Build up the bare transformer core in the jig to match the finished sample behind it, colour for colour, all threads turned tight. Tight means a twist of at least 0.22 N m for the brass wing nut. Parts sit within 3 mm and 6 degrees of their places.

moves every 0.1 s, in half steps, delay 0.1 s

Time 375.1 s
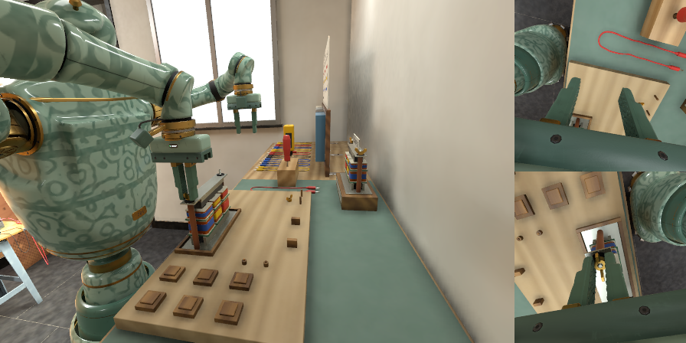C517 R462551368500600500406500535013e426480307 L490533469500600500597500477048e458492533

R500500500500598500500
R500500500500598500500
R498500499502584501510
R498500499502512501504
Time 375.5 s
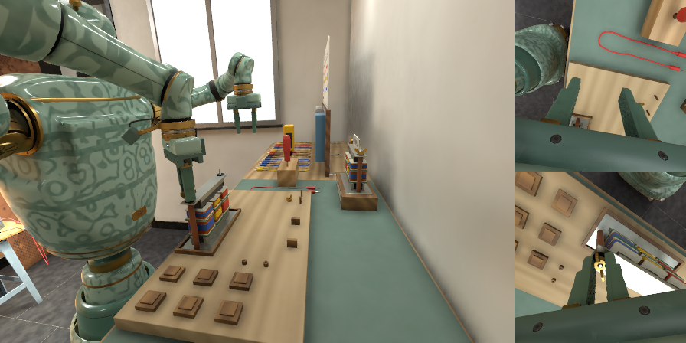C517 R462551368500600500455500589013e425472311 L490533469500600500597500477048e458492533

R500500500500436500529
R500498500500402500500
R498498499500396500500
R497498501501394498500
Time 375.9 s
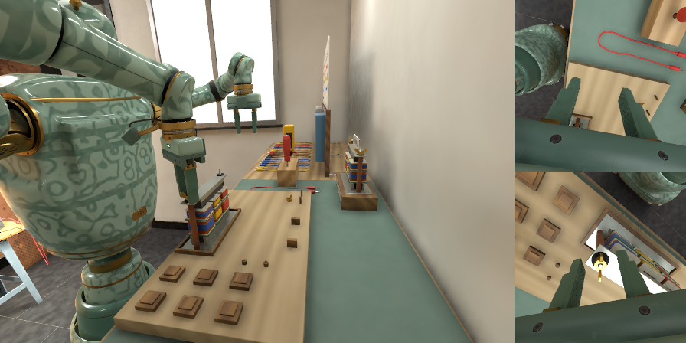C517 R462551368500600500433500575044e425475309 L490533469500600500597500477048e458492533

R499500502501396498500
R500500500498396499500
R500500500498394499500
R500500500501396498500
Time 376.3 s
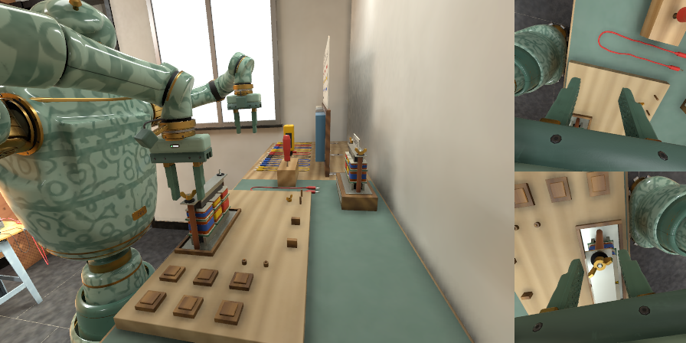C517 R462551368500600500400500505044e426484306 L490533469500600500597500477048e458492533

R498500499501396498500
R498500499500396500500
R499500502500396500500
R499500502501396498500
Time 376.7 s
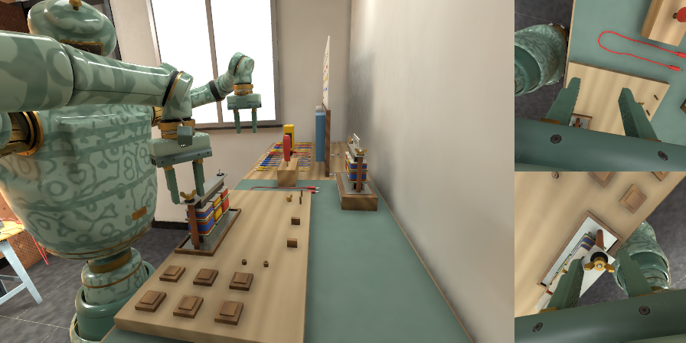C517 R462551368500600500427500432044e427492304 L490533469500600500597500477048e458492533

R498498499501396498473
R498498499498396499500
R500500500498410499500
R499500502500486500500
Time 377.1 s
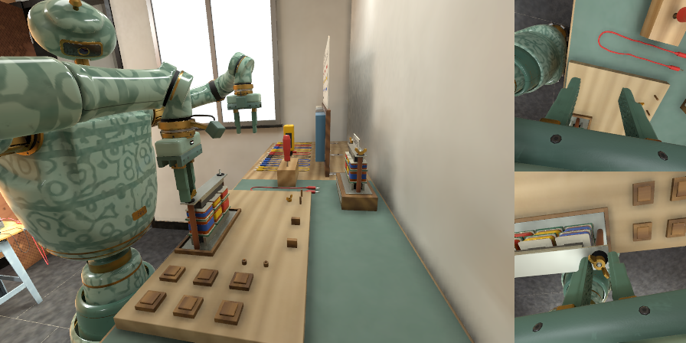C517 R461551368500600500505500400017e429501304 L490533469500600500597500477048e458492533

R499500502500568500500
R500500500500604500500
R500500500500612500500
R498498499500612500500
